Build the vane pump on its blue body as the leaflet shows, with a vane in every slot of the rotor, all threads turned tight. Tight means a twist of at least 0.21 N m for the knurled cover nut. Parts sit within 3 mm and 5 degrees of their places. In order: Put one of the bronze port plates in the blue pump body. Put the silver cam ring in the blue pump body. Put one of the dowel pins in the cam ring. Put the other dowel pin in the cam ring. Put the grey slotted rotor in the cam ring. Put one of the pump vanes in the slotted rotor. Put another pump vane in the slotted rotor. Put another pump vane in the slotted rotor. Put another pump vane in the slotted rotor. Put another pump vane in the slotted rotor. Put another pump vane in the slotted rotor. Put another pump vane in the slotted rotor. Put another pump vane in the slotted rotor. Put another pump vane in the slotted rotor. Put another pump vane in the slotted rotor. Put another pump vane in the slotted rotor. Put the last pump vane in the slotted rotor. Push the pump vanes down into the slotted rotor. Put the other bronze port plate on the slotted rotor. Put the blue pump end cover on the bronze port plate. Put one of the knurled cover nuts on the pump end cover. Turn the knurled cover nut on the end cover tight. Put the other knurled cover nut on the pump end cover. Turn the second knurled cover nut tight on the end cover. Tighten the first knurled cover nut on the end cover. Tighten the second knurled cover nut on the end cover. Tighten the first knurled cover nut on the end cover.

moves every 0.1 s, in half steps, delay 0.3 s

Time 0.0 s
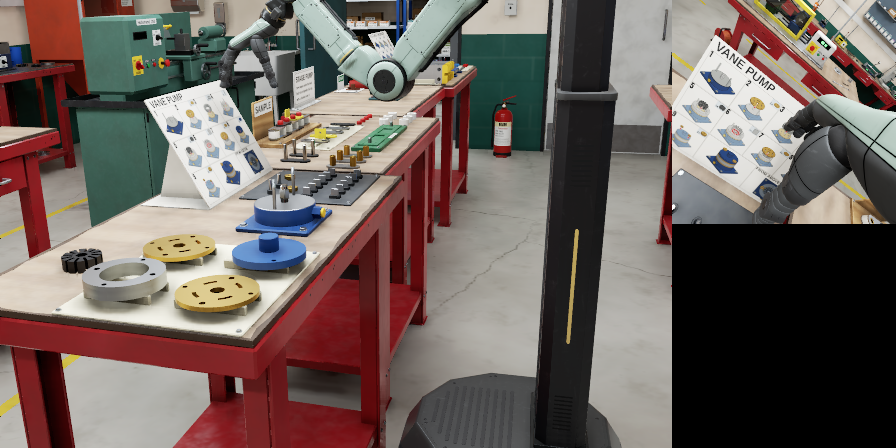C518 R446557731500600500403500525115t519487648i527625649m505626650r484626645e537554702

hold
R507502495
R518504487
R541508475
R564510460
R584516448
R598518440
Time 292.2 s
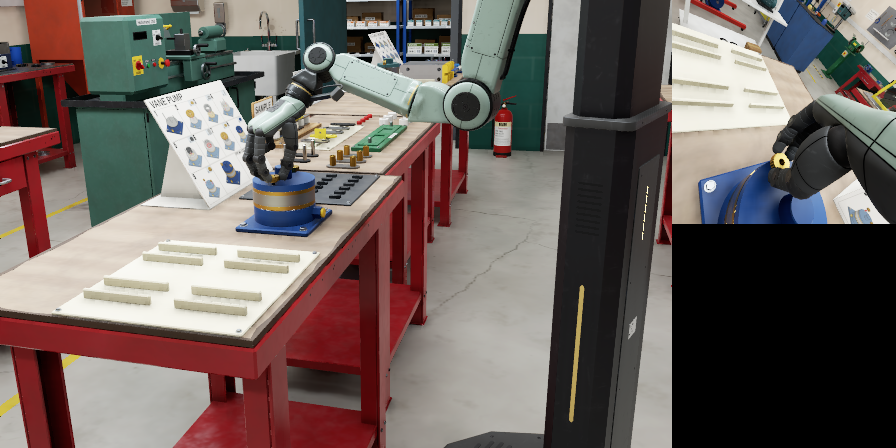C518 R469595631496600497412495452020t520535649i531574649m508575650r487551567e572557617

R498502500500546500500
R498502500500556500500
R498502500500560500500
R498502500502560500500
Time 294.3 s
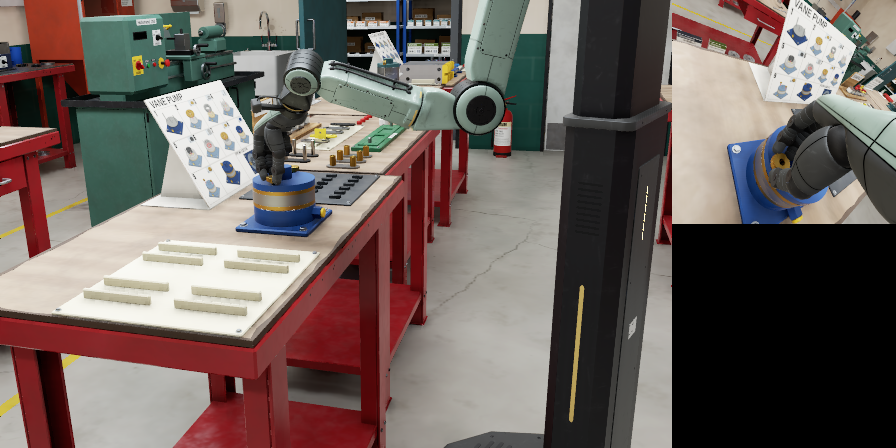C518 R469595631497600504452496588020t519535649i531573649m508575650r487551567e572558607

Rt500499500i501500500m500501500
Ri501500500
Rt500499500i500501500
Rm500501500
Rt500497500i499503500m500503500
Rt500493500i500509500m500508500r500499503
Rt500493500i500511500m500508500r500497507
Rt500496500i500507500m500505500r500497508
Rt501500500r500498507
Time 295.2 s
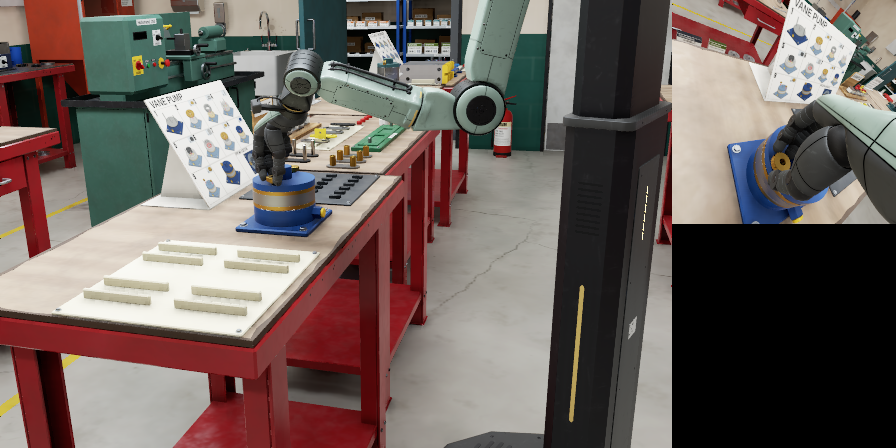C518 R469595631497600504452496588028t519531649i531577649m508579650r487551567e572558607

Rr500500505
R500500500502498500500r500500504
R500498500502488500500
R502496502502474502500r500500501
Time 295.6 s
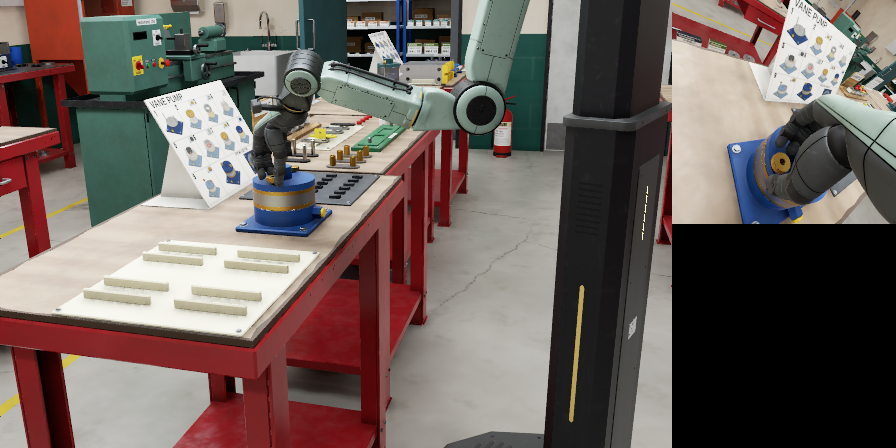C518 R469595631497600504452496588041t519526649i531586649m508586650r487548576e573558607

R503494503502460502500
R503492503503450503500
R505492503501446504500
R505492505501448504500
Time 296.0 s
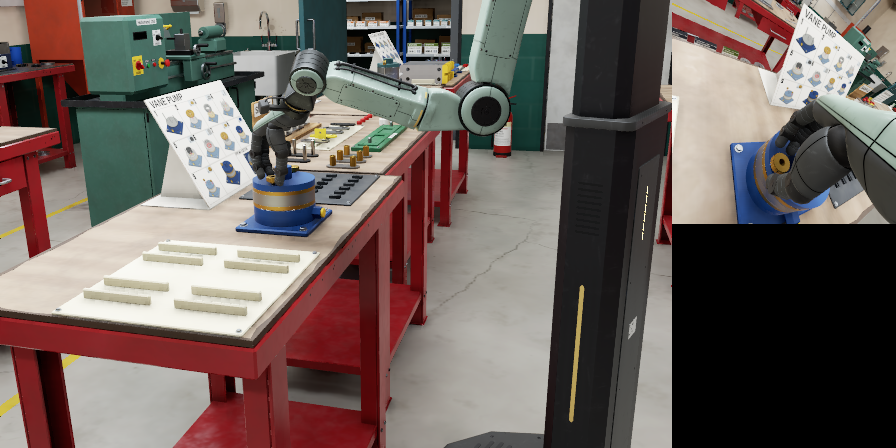C518 R469595631497600505441494580040t520527649i531586649m508586650r487548580e575558608

R503492505503452503500
R501494504501456504500
R500496502501466504500
R502498502500476502500
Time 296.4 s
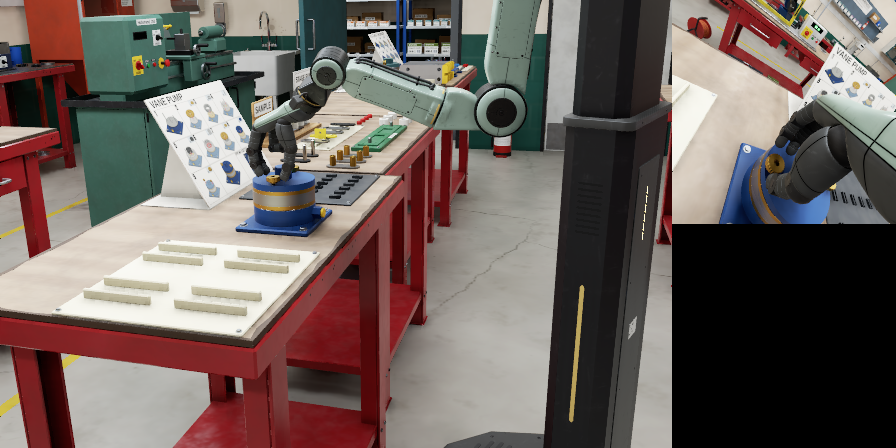C518 R470593632493600504414492551040t520527649i531586649m508586650r487548580e584559609

R502498500500488500500
R500498500500496500500
hold
hold
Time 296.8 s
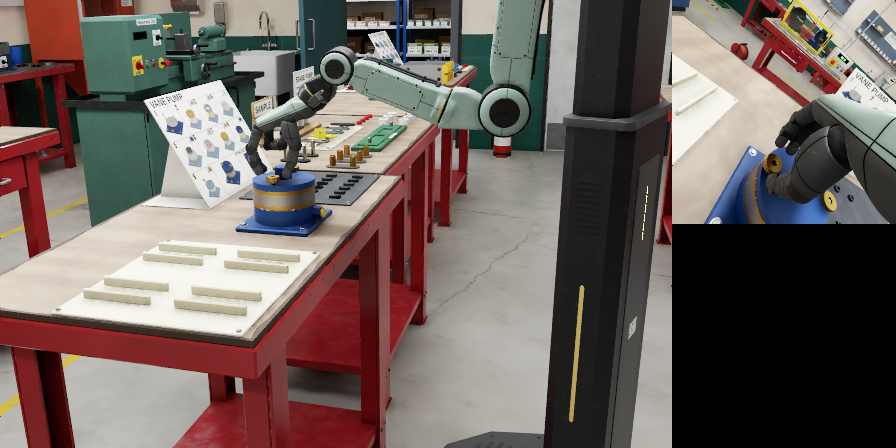C518 R470592632490599503405490529040t520527649i531586649m508586650r487548580e587560609

R499508504
R495516505500502500500
R484512502
R474506495
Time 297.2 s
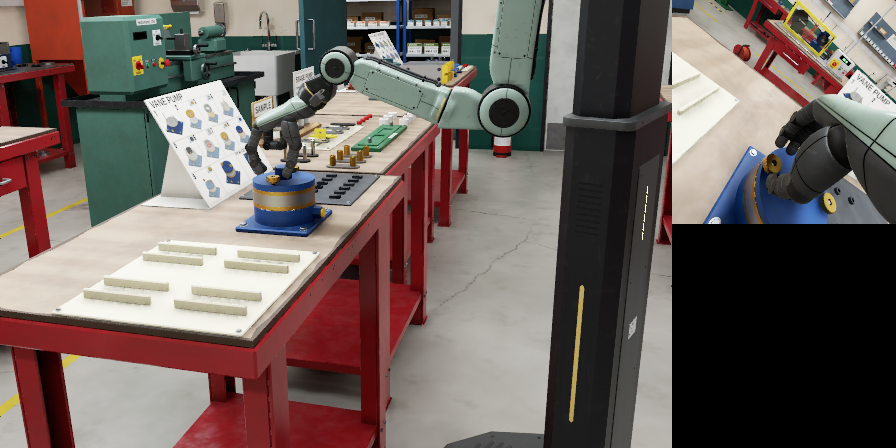C518 R470592632490599503405490528040t520527649i531586649m508586650r487548580e587560609

R475502489
R478500484
R475500489t503508499
R472500496t503511499
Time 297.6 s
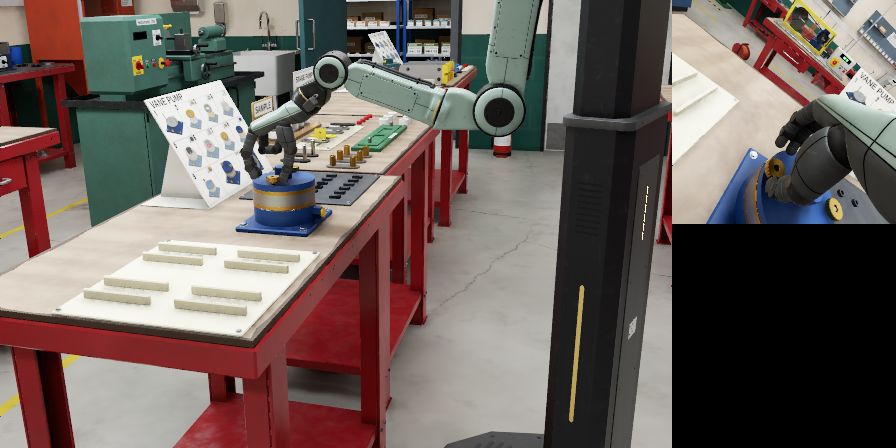C518 R467594632490599503405490529044t518523649i531586649m508586650r487548580e584559610

R473500506t502515499
R475500516t499517498
R483500526500500502500t496518498
R495500532t492513498
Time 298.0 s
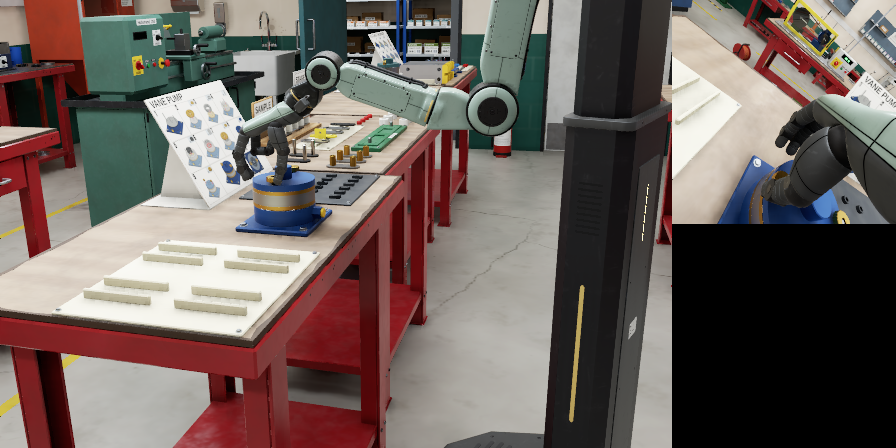C518 R462594630491600503405490529050t523517649i531586649m508586650r487548580e581559610

R508502529t489505499
R517502523t490499500
R523502513t493494500
R526504505t495491501
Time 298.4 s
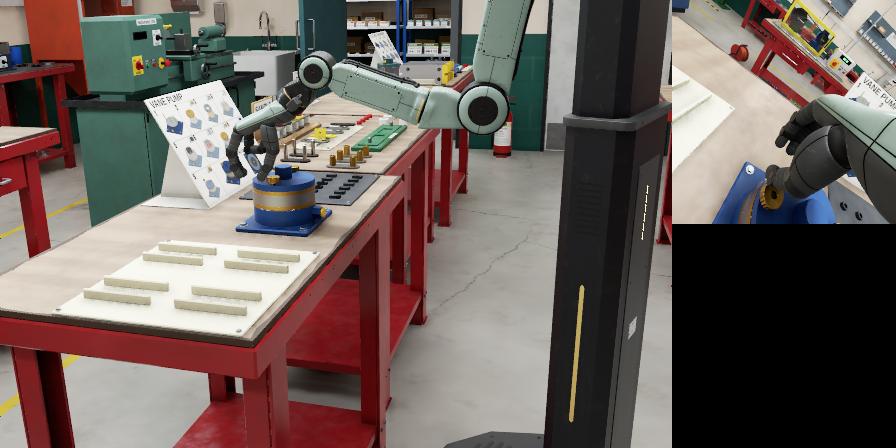C518 R459594634490599503405489530029t524538647i531586649m508586650r487548580e577559611

R523504495t498488502
R521504485t501486503
R516504478t504484503
R508504474t507485503
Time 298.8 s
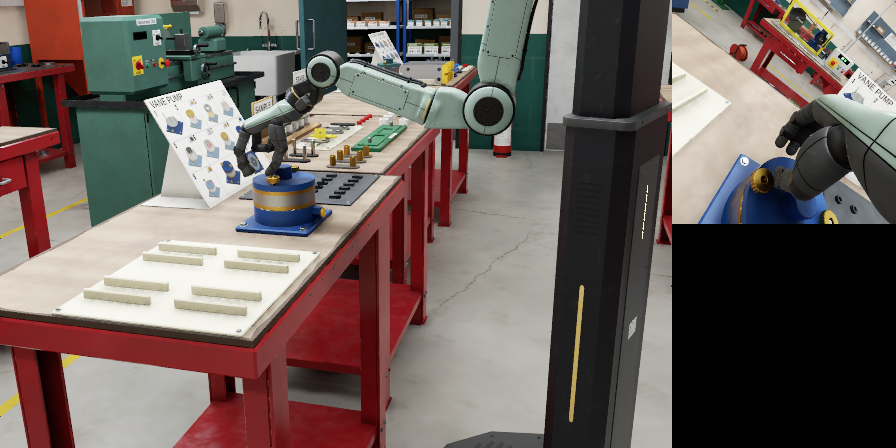C518 R463594637489599503405489529028t514539646i531586649m508586650r487548580e580559611

R497506470t511489502
R486506472t513495501
R478502484t511502500
R475500497t507506500
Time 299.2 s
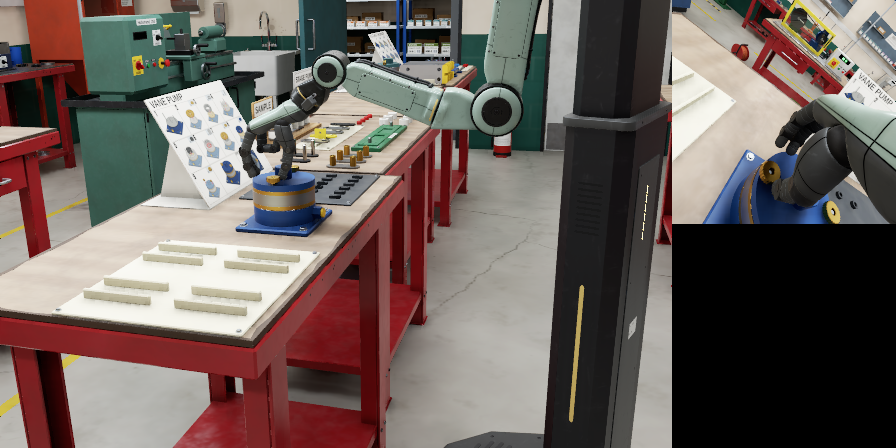C518 R466594633490599503405490529046t511521649i531586649m508586650r487548580e583559610

R477500507t503508500
R481498515t499510500
R488500521t496512499
R495500526t494512499
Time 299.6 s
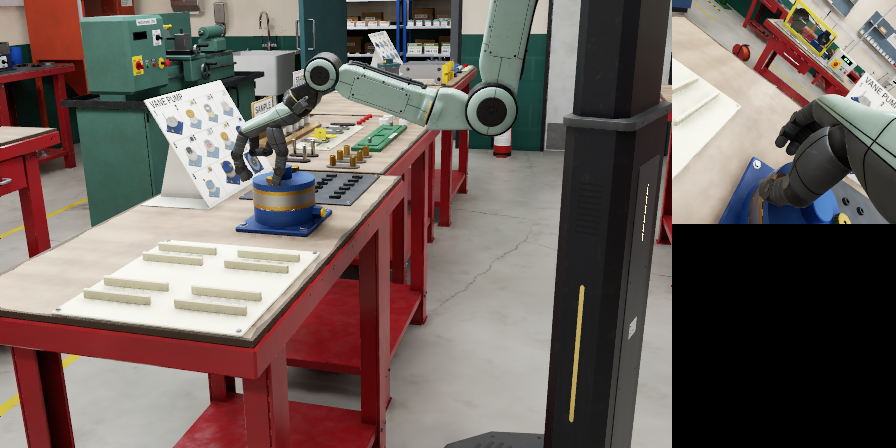C518 R462595630490599503405490529051t524516649i531586649m508586650r487548580e581559610

R505500530t492511499
R515500531t489507499
R526502523t487500500
R531504510t484493501
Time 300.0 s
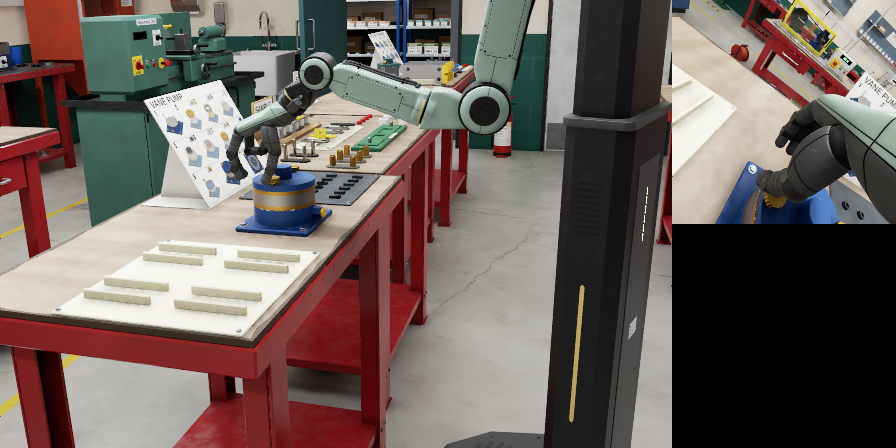C518 R459595633490599503405489530038t533528649i531586649m508586650r487548580e578559611

R530506495t485488502
R527504484t488483502
R518504478t495481503
R508504474t501483502
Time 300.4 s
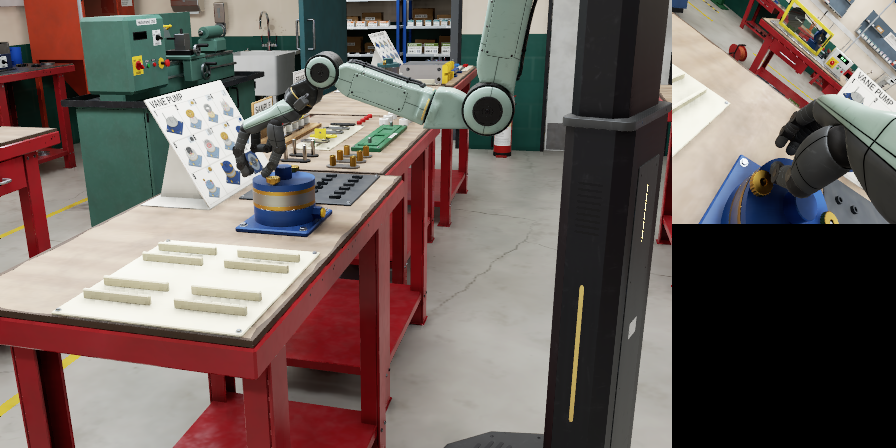C518 R462594637489599503405489530025t519542646i531586649m508586650r487548580e580559611

R498506474t505487502
R487504476t509494501
R479502486t511500501
R476500495t512506501
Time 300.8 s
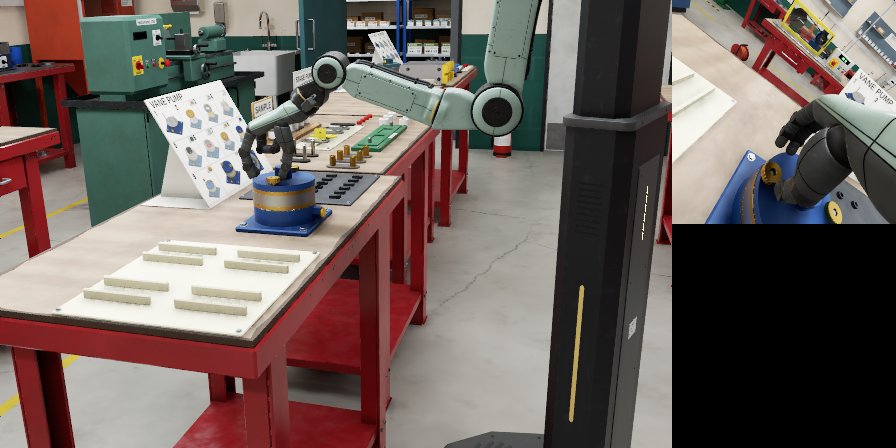C518 R465595633490599503405489529045t507521648i531586649m508586650r487548580e583559610

R477500505t511511501
R479500515t507516500
R484500522t501518499
R492500528t496519498
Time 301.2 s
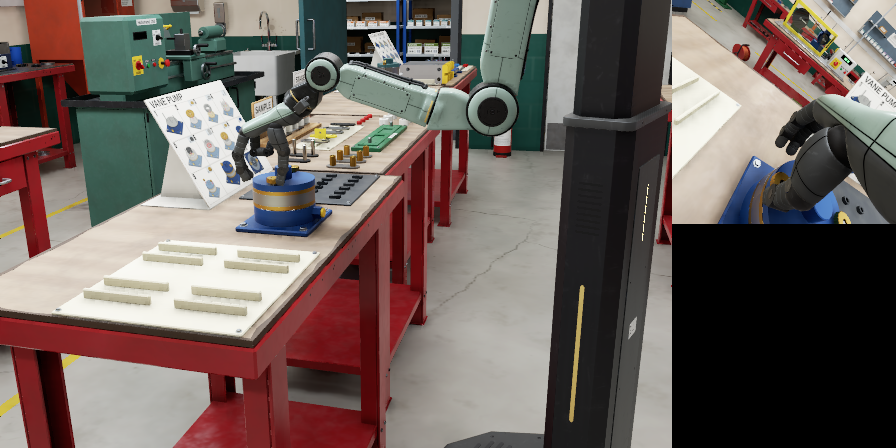C518 R462595630490599503405490529055t520511649i531586649m508586650r487548580e581559610

R503500530t493516498
R515502530t487511498
R525502521t485502500
R526504508t487495501
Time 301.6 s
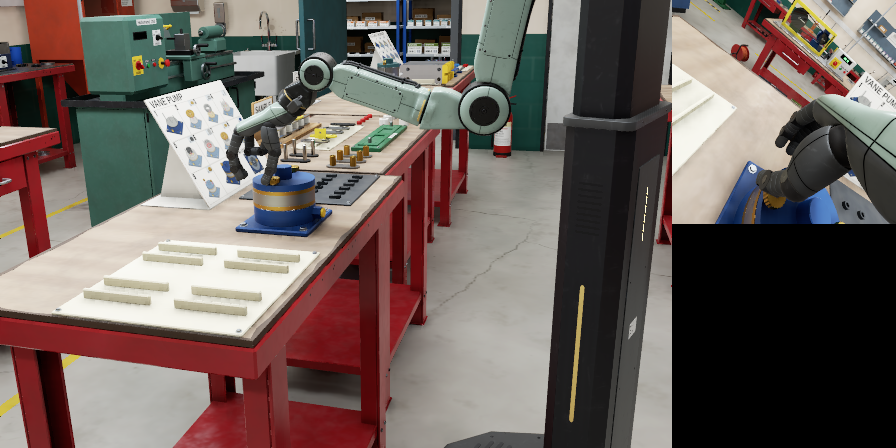C518 R459595633490599503405490530037t533529648i531586649m508586650r487548580e578559611

R519504502t490489502
Rt494485502
Rt498484503
Rt501485502
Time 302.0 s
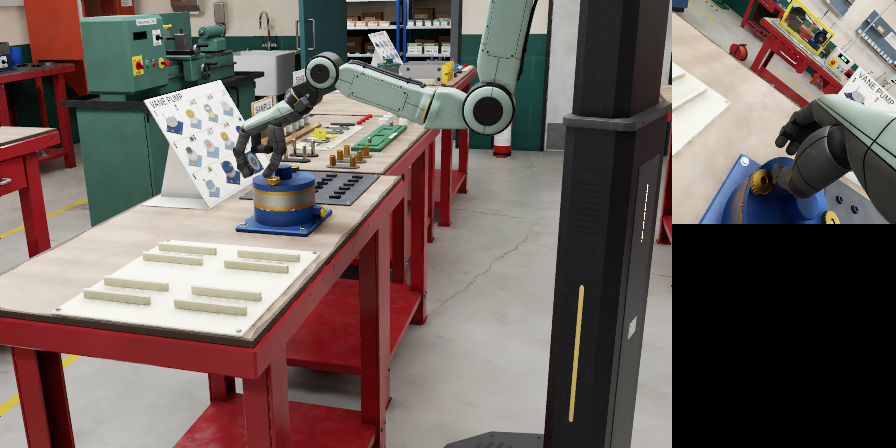C518 R462595637489599503405489530025t517541646i531586649m508586650r487548580e580559611

Rt504487502
R503502497t506490501
R503500495t508494501
R510500490t509497501
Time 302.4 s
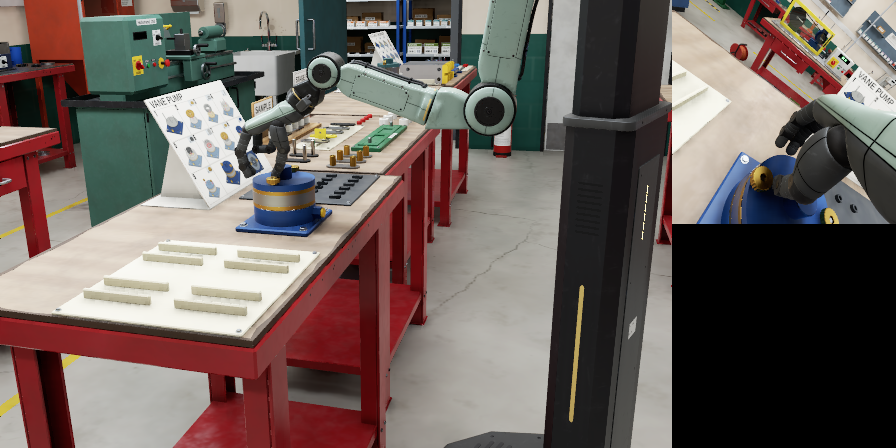C518 R463595637490599503405489529040t512527648i531586649m508586650r487548580e581559611

R515502482t509499501
R511502477t510502501
R505500474t510504501
R492500475t509507500
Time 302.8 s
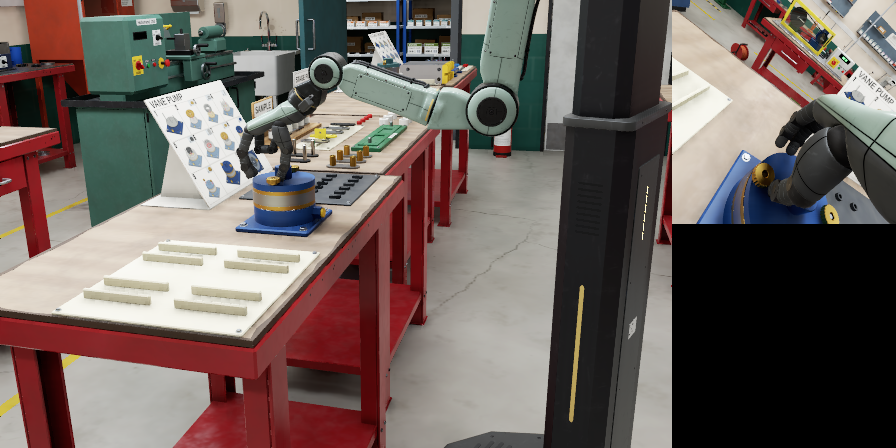C518 R464595637490599503405489529046t514520649i531586649m508586650r487548580e582559611

R483500479t506509500
R479500488t504510499
R477500497t501512499
R477500507t498512498
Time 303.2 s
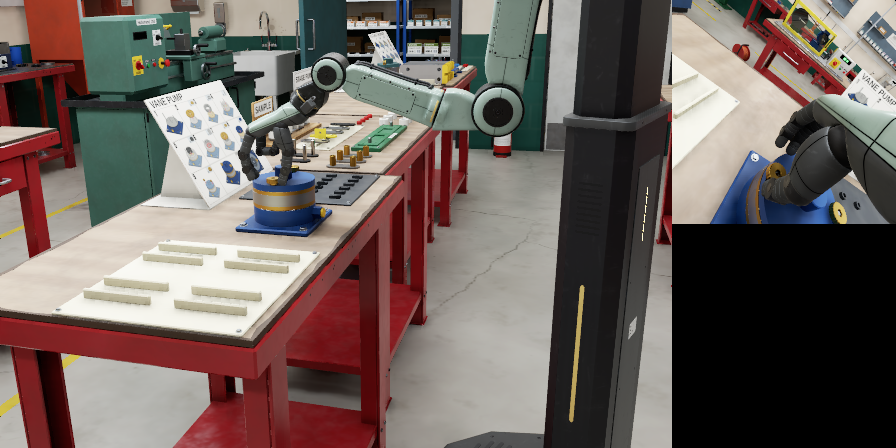C518 R465595631490599503405489529048t523518650i531586649m508586650r487548580e583559610

R479500515t496511498
R487500523t493509498
R496500528t491506499
R508502527t489501500
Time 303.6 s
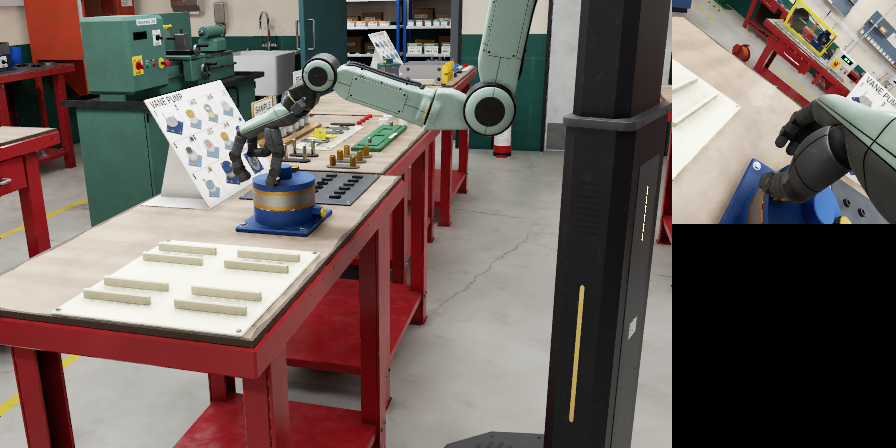C518 R460595630490599503405490529041t528526649i531586649m508586650r487548580e580559610

R517502523t489496500
R523502513t491492501
R528504504t493489502
R528504496t496486502
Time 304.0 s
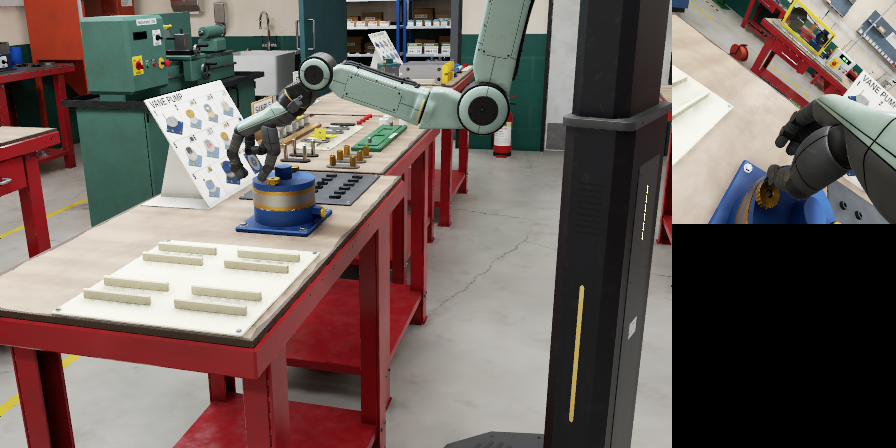C518 R459595635490599503405489529028t522538647i531586649m508586650r487548580e577559611

R524504487t500484503
R516504478t504484502
R506504474t508487502
R496504472t511493502
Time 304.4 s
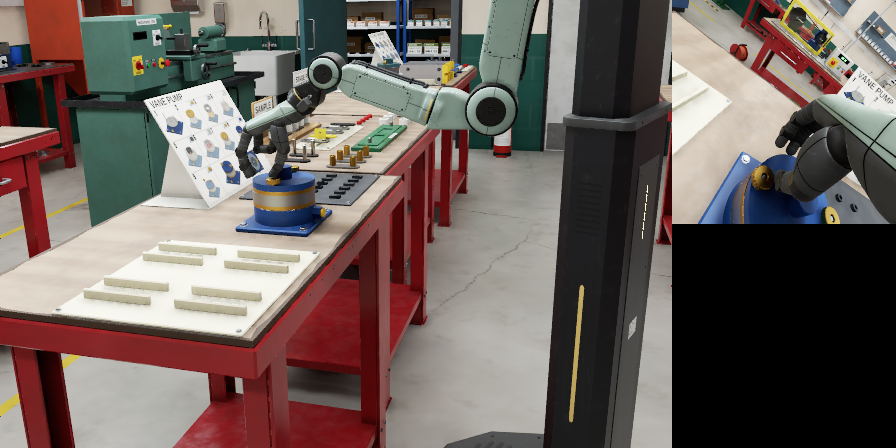C518 R463595637489599503405489529031t512536647i531586649m508586650r487548580e581559611

R486502474t510499501
R480502486t509504501
R477502497t506508500
R477500507t504511499
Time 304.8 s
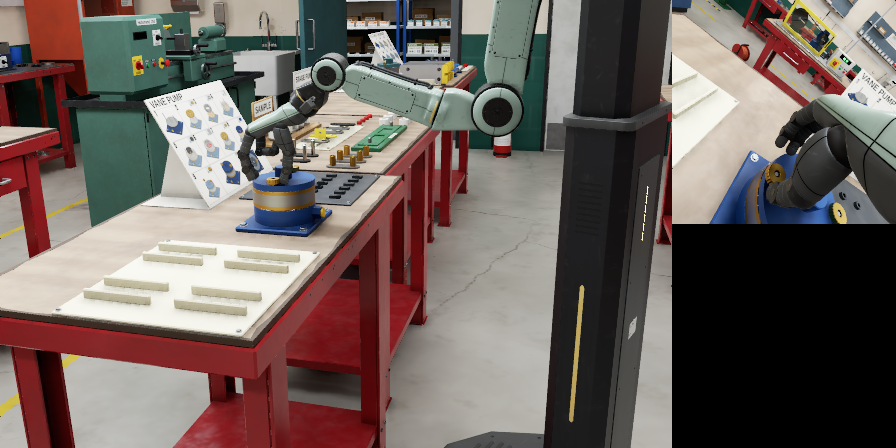C518 R465595632490599503405489529050t514517649i531586649m508586650r487548580e583559610

R479500515t500513499
R487500523t496515498
R494498528t494515498
R505498530t492514498
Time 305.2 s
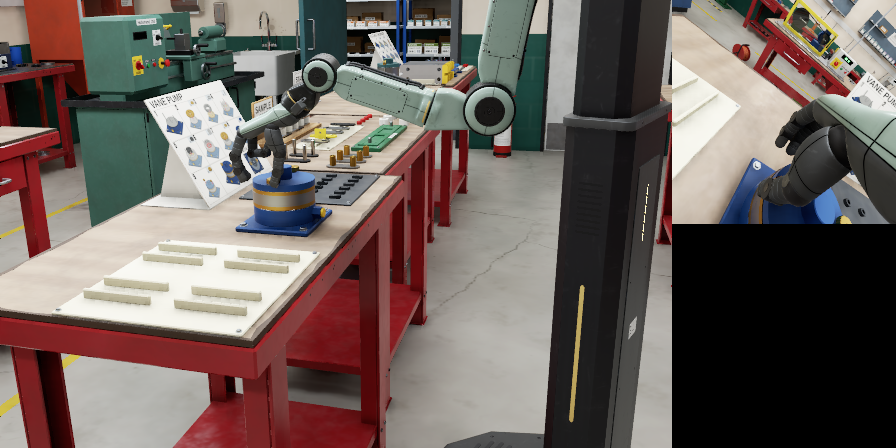C518 R460596630490599503405490529050t527516650i531586649m508586650r487548580e579559610

R513500530t486510499
R524502525t483503500
R530504514t484496501
R528504498t487489501
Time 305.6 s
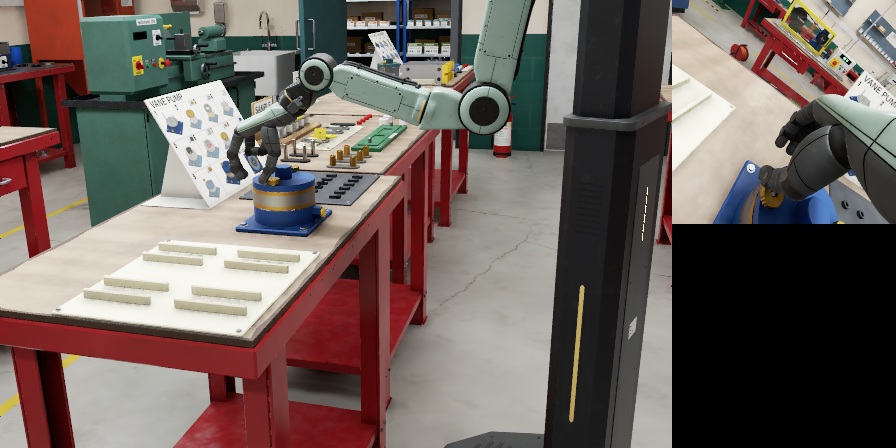C518 R459595633490599502405489530036t533531648i531586649m508586650r487548580e578559611

R523502485t492485502
R518504478t497483503
R509502475t502484503
R505498478t505485503
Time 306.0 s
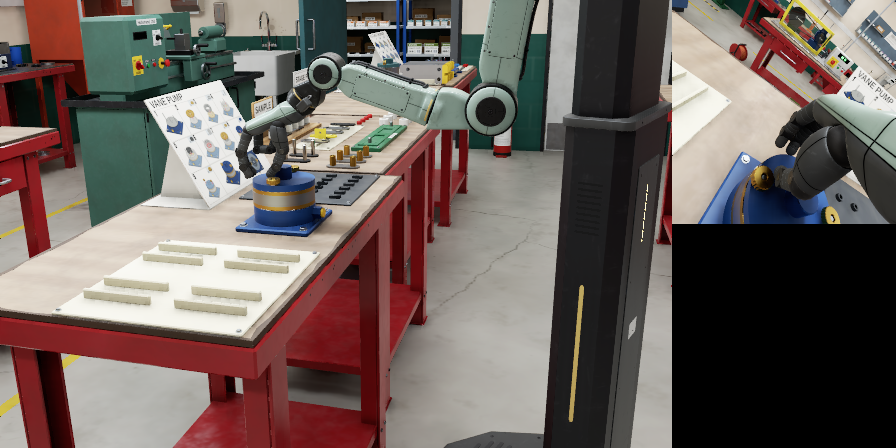C518 R464595636489599503405489530027t512539646i531586649m508586650r487548580e581559611

R504494483t509488502
R504488491t513494502
R508486500t511499501
R518492506t505505500
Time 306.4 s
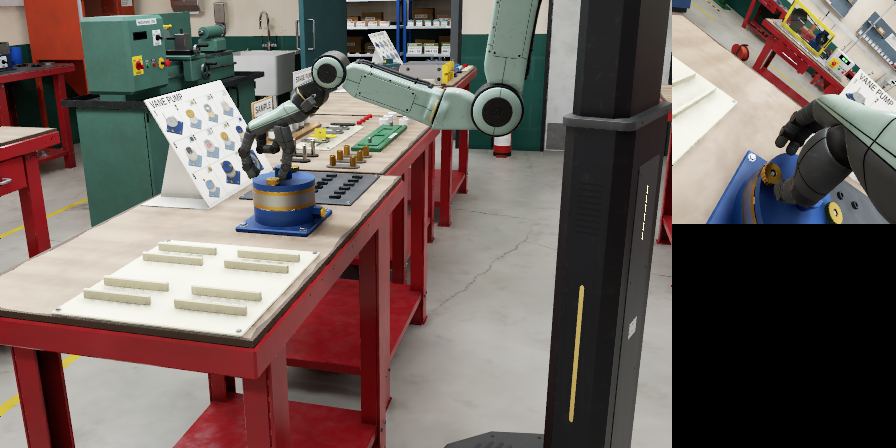C518 R466594632490599503405489529045t509522648i531586649m508586650r487548580e583559610

R524498507t501507499
R517500504t499506499
Rt499504500
hold
